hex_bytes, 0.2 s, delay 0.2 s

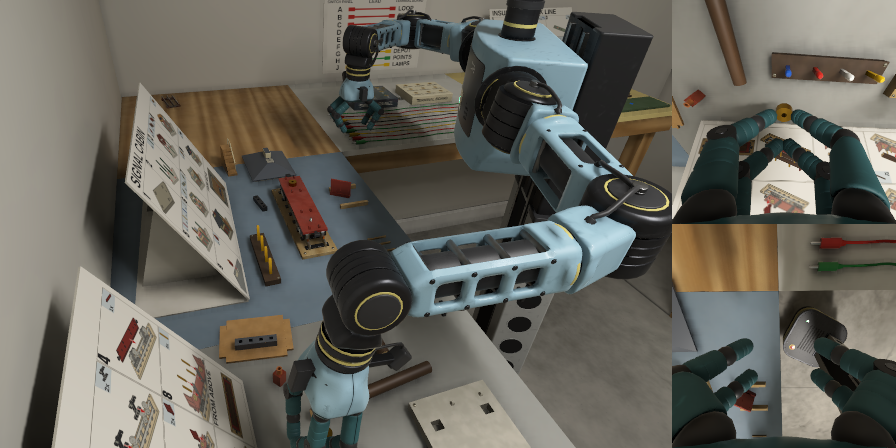R 70 488 1137, 0 100 0, 94 0 34, 57, tips 19 -37 119, 19 36 119, -19 36 119, -19 -36 119. L -7 505 291, -22 97 -9, 39 0 -92, 13, tips 19 15 131, 19 -15 131, -19 -7 131, -19 5 131. Base. Camera 588, 3 58 82, 100 -4 0

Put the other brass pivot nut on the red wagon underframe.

8008008008008008007E480080080080080080080080080080080080086B5497A185280294CFFF800800800800800800800800800800800800800800800
